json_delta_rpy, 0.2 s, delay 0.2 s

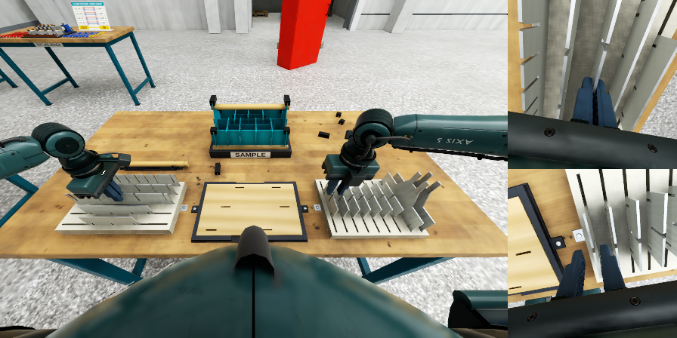R 397 -232 98, 0 0 -100, 0 -100 0, 20. L 394 397 72, 1 0 -100, -100 0 -1, 3. Base. Head 0 48. Camera 108 0 508, 67 0 -74, 0 -100 0

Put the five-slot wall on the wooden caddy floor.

{"left": {"position": {"x": 0.2, "y": -4.0, "z": 31.7}, "grip": 0.00}}
